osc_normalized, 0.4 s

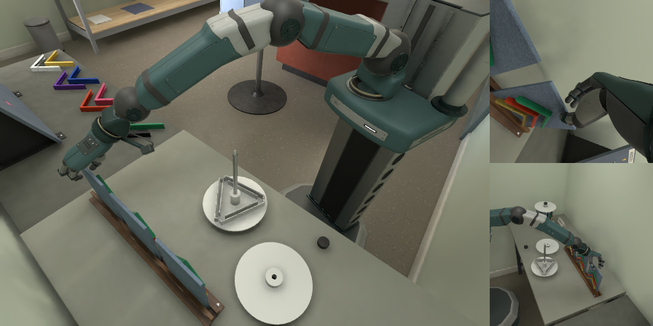R 857 -171 201, 26 -44 -86, 94 32 12, 21, tips 15 29 124, 21 65 125, 4 64 125. Base. Camera 733 381 706, -35 -56 -75, -86 51 3

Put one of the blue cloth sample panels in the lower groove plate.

[0.000, 0.000, -0.104, 0.000, 0.000, 0.000, 0.79, 0.001, 0.016, 0.000, 0.000, -0.031, 0.000, 0.000, -0.037, 0.000, 0.000, 0.000, 0.000]
